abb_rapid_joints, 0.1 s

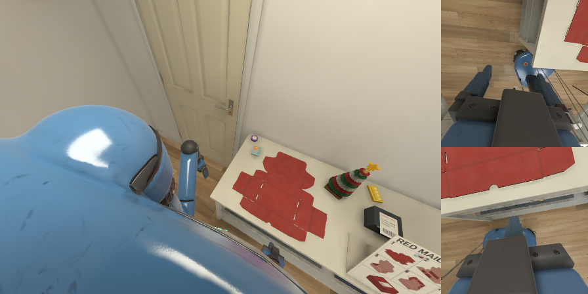R joints -46 -38 108 -31 -46 57, 273 -134 23, 57 6 -82, 10 -99 0, 0. L joints 35 -9 123 4 -113 -33, 324 372 165, 5 -4 -100, 1 -100 4, 94. Torso joints 845. Base. Camera 89 46 912, 48 36 -80, 60 -80 0
T_ROB_R: MoveAbsJ [-46.1,-37.6,107.6,-30.9,-46.1,57.1], vmax, fine, tool0;
T_ROB_R: g_MoveTo 0.0;
T_ROB_L: MoveAbsJ [35.4,-8.9,122.6,4.0,-112.7,-33.1], vmax, fine, tool0;
T_ROB_L: g_MoveTo 94.0;
Set_torso [845.0];
Set_base [0.0,0.0,0.0];

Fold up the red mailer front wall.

T_ROB_R: MoveAbsJ [-46.3,-38.0,107.7,-31.2,-45.9,57.6], vmax, fine, tool0;
T_ROB_L: MoveAbsJ [33.1,-10.4,122.5,15.9,-106.2,-25.1], vmax, fine, tool0;
T_ROB_L: g_MoveTo 54.0;
Set_base [0.0,0.3,0.0];
